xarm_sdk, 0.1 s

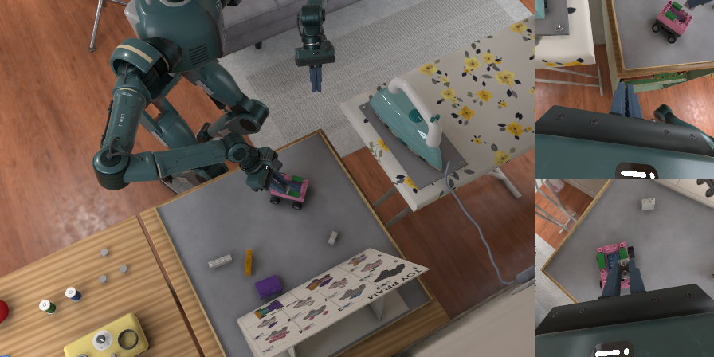R 523 -254 101, 59 17 -79, 28 -96 0, 15. L 453 72 128, 42 -50 -75, -77 -63 -1, 3. Base. Camera 779 -800 1391, -21 38 -90, 86 51 1
right.set_servo_cartesian([523.0, -253.6, 101.5, -179.8, -38.0, 15.9])
right.set_gripper_position(113)
left.set_servo_cartesian([453.3, 71.6, 128.5, -179.5, -41.0, -50.9])
left.set_gripper_position(23)
base.move(0.0, 0.0, 0.0)

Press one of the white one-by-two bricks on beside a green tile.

right.set_servo_cartesian([522.1, -254.0, 101.6, -179.7, -38.2, 15.8])
right.set_gripper_position(0)
left.set_servo_cartesian([452.8, 71.7, 128.9, -179.5, -41.0, -51.0])
left.set_gripper_position(50)
base.move(-0.1, 0.0, 0.0)
